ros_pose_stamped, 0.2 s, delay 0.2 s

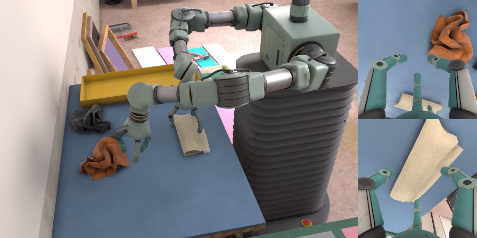R 449 58 62, 0 0 -100, -100 -4 0, 108, tips 0 -62 147, 53 31 147, -53 31 147. L 671 231 110, 24 0 -97, 87 -45 21, 49, tips 0 32 147, 28 -16 146, -28 -16 146. Base. Camera 619 1151 961, -10 -78 -62, -98 16 -5
right_pose: {position: {x: 0.4487, y: 0.0577, z: 0.0623}, orientation: {x: 0.720, y: -0.694, z: 0.001, w: 0.001}}
right_gripper: {position: 0.1076}
right_thumb: {thumb_x: 0.0000, thumb_y: -0.0621, thumb_z: 0.1466}
right_index: {index_x: 0.0534, index_y: 0.0310, index_z: 0.1467}
right_middle: {middle_x: -0.0532, middle_y: 0.0309, middle_z: 0.1469}
left_pose: {position: {x: 0.6707, y: 0.2315, z: 0.1097}, orientation: {x: 0.846, y: 0.520, z: 0.101, w: 0.063}}
left_gripper: {position: 0.0490}
left_thumb: {thumb_x: 0.0000, thumb_y: 0.0323, thumb_z: 0.1466}
left_index: {index_x: 0.0283, index_y: -0.0161, index_z: 0.1463}
left_middle: {middle_x: -0.0283, middle_y: -0.0162, middle_z: 0.1465}
base: {forward: 0.0000, left: 0.0000, turn_left: 0.000}

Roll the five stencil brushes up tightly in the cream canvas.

right_pose: {position: {x: 0.4490, y: 0.0582, z: 0.0572}, orientation: {x: 0.720, y: -0.694, z: 0.001, w: 0.001}}
right_gripper: {position: 0.1080}
right_thumb: {thumb_x: 0.0000, thumb_y: -0.0623, thumb_z: 0.1466}
right_index: {index_x: 0.0535, index_y: 0.0314, index_z: 0.1465}
right_middle: {middle_x: -0.0542, middle_y: 0.0306, middle_z: 0.1467}
left_pose: {position: {x: 0.6701, y: 0.2309, z: 0.1101}, orientation: {x: 0.846, y: 0.520, z: 0.101, w: 0.063}}
left_gripper: {position: 0.0491}
left_thumb: {thumb_x: 0.0000, thumb_y: 0.0323, thumb_z: 0.1465}
left_index: {index_x: 0.0284, index_y: -0.0160, index_z: 0.1463}
left_middle: {middle_x: -0.0285, middle_y: -0.0162, middle_z: 0.1464}
base: {forward: 0.0001, left: 0.0000, turn_left: 0.000}
